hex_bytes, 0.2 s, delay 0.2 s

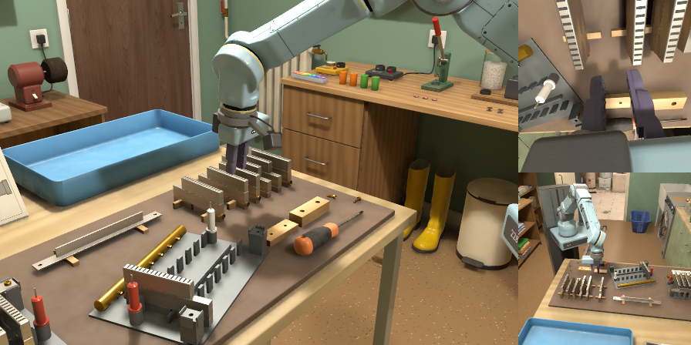R -45 361 866, -10 99 7, 57 0 82, 21. Base. Camera 476, 0 40 92, 100 -1 0

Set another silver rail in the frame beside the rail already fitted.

902A4D8247F47FF878B55800800800
